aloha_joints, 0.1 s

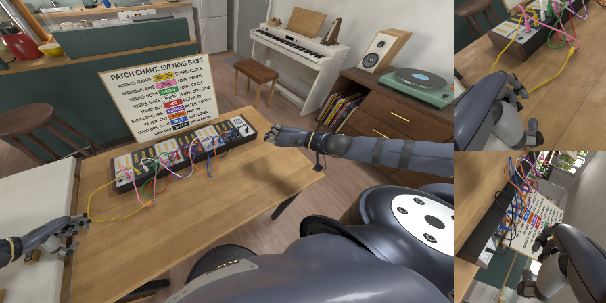R joints 78 102 -110 123 -138 -15 132, 463 -373 174, 93 -10 -34, 11 99 2, 19, tips 17 23 107, 17 71 108, 6 43 75, -10 40 66, -22 39 59. L joints -1 91 -34 106 126 -30 -33, 387 372 38, -20 -33 -92, -91 41 5, 21, tips 17 -22 106, 17 -73 108, 7 -44 74, -10 -40 66, -21 -39 59. Torso joints 659. Base. Camera 120 -28 604, 58 -24 -78, -38 -93 0
[-0.019, 1.585, -0.590, 1.849, 2.202, -0.516, -0.570, 0.22, 0.017, -0.022, 0.106, 0.017, -0.073, 0.108, 0.007, -0.044, 0.074, -0.010, -0.040, 0.066, -0.021, -0.039, 0.059, 1.362, 1.782, -1.926, 2.141, -2.412, -0.262, 2.303, 0.20, 0.017, 0.023, 0.107, 0.017, 0.071, 0.108, 0.006, 0.043, 0.075, -0.010, 0.040, 0.066, -0.022, 0.039, 0.059, 0.659, 0.000, 0.000, 0.000]

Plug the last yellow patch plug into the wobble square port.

[0.030, 1.525, -0.539, 1.955, 1.758, -0.585, -0.125, 0.23, 0.017, -0.022, 0.107, 0.016, -0.074, 0.108, 0.007, -0.044, 0.074, -0.010, -0.040, 0.066, -0.021, -0.039, 0.059, 1.362, 1.782, -1.926, 2.141, -2.412, -0.262, 2.303, 0.20, 0.017, 0.022, 0.107, 0.017, 0.071, 0.108, 0.006, 0.043, 0.074, -0.010, 0.040, 0.066, -0.021, 0.039, 0.059, 0.659, 0.000, 0.000, 0.000]
